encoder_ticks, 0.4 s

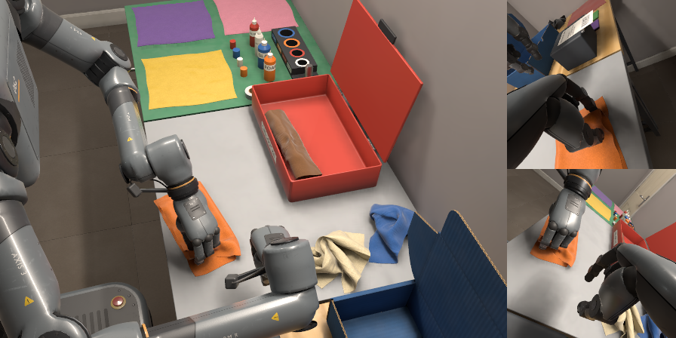R joints 12 61 -15 84 -76 77 96, 485 -298 108, 2 8 -100, 13 99 8, 20, tips 17 21 124, 26 71 125, 6 44 75, -13 41 66. L joints 38 20 -77 106 28 -56 23, 377 -166 22, -1 1 -100, -35 94 1, 10, tips 17 -27 124, 25 -65 125, 6 -44 75, -13 -41 67. Torso joints 691. Base. Camera 300 -844 971, 20 67 -72, 96 -28 1
2180,2740,1876,3000,1180,2928,3138,20,17,21,124,26,71,125,6,44,75,-13,41,66,2483,2278,1171,3253,2362,1406,2308,10,17,-27,124,25,-65,125,6,-44,75,-13,-41,67,691,0,0,2048

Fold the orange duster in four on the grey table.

2180,2740,1876,3000,1180,2928,3138,20,17,22,124,26,71,125,6,43,74,-13,41,67,2483,2278,1171,3253,2362,1406,2308,1,17,-34,124,25,-59,125,6,-44,75,-13,-41,66,691,0,0,2048
